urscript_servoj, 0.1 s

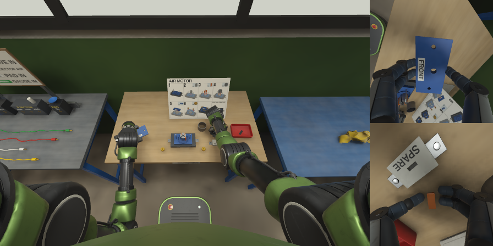R joints -6 29 43 -31 -97 -50, 571 -228 1, 0 0 -100, 52 86 0, 24, tips 0 -21 130, 12 20 130, -12 20 130. L joints 4 -14 120 -19 -50 -152, 499 282 172, 32 5 -95, 85 42 31, 53, tips 0 35 145, 12 -35 146, -12 -35 146. Torso joints 816. Base. Head 0 58. Camera 103 0 927, 53 0 -85, 0 -100 0
servoj([-0.1014, 0.5038, 0.7503, -0.5469, -1.6978, -0.8687]) # right
rq_move(207) # right
set_thumb([0.000, -0.021, 0.130]) # right
set_index([0.012, 0.020, 0.130]) # right
set_middle([-0.012, 0.020, 0.130]) # right
servoj([0.0703, -0.2461, 2.0933, -0.3332, -0.8773, -2.6501]) # left
rq_move(148) # left
set_thumb([0.000, 0.035, 0.145]) # left
set_index([0.012, -0.035, 0.146]) # left
set_middle([-0.012, -0.035, 0.146]) # left
set_torso([0.816])
set_base([0.000, 0.000, 0.0000])
set_head([-0.0006, 1.0135])

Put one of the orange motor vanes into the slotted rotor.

servoj([-0.1010, 0.5042, 0.7491, -0.5465, -1.6963, -0.8687]) # right
rq_move(220) # right
set_thumb([0.000, -0.016, 0.130]) # right
set_index([0.012, 0.015, 0.130]) # right
set_middle([-0.012, 0.015, 0.130]) # right
servoj([0.0701, -0.2459, 2.0942, -0.3331, -0.8784, -2.6503]) # left
rq_move(177) # left
set_thumb([0.000, 0.015, 0.140]) # left
set_index([0.012, -0.017, 0.142]) # left
set_middle([-0.012, -0.017, 0.143]) # left
set_base([0.000, 0.000, 0.0001])
